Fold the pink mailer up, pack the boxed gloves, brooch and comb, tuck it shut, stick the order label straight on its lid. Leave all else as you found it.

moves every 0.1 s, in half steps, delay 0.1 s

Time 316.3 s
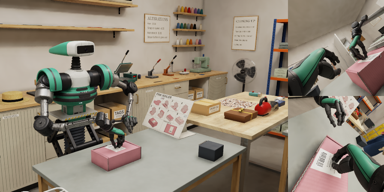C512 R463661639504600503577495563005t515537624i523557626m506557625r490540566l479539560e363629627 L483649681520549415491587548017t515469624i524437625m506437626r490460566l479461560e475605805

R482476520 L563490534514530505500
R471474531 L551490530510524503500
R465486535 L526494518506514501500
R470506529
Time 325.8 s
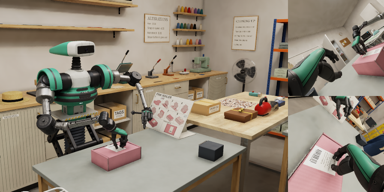C512 R467659636501600502576498565027t515526625i524567626m506568625r490540565l478539559e369625625 L506643691500558418501582558041t515481624i524425625m506425626r490460566l479461560e482585805

R527472550480490520500m500506500 L569464530
R539488549480494522500 L571464528
R547498550478498522500 L565468526
R551504552478500522500 L542480516
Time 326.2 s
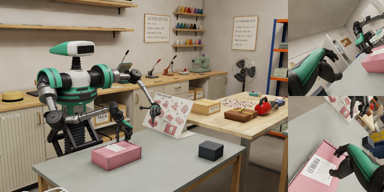C512 R472653645487598487570518569052t515513625i524580626m506580625r490540566l478539559e382619627 L520635698499558418501582558046t515484624i524423625m506423626r490460566l479461560e482582806

R551508550480500520500 L515492507
R544512544482500518500
R535516535481500516500e562462545
R524526522485500513500e545466530
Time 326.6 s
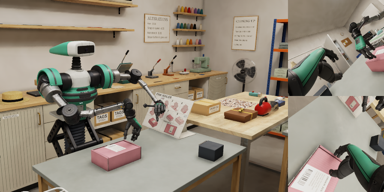C512 R482654655472592473565539565052t515513625i524580626m506580625r490540566l478539559e400612637 L525632700499558418501582558046t515484624i524423625m506423626r490460566l479461560e482581805

R513536511489500509500e530474519
R505542506491500509500e519482514
R502538502491500507500e517484514
R502524502e509492511
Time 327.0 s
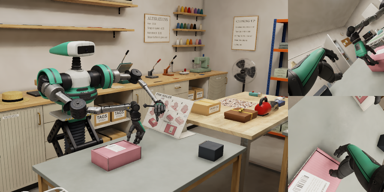C512 R485661658464586464561551560052t515513625i524580626m506580625r490540566l478539559e408606642 L525632700500558418501582558046t515484624i524423625m506423626r490460566l479461560e482581806

hold
hold
R498500500
hold
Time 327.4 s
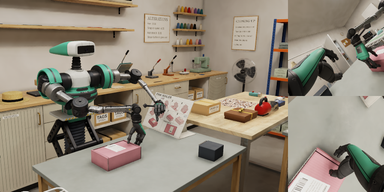C512 R485664658462585462560553559052t515513625i524580626m506580625r490540566l478539559e409605644 L525633700500558418501582557046t515484624i524423625m506423626r490460566l479461560e482581806

hold
hold
L498498500
hold
hold
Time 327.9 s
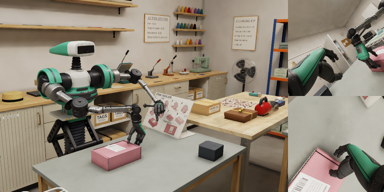C512 R485664658462585462561553559052t515513625i524580626m506580625r490540566l478539559e409605644 L525632700500558418501582558046t515484624i524423625m506423626r490460566l479461560e482581806

hold
R487496489e490496481
R474492478e480492462
R463492467502502502500e469496451
R458496462e464504453
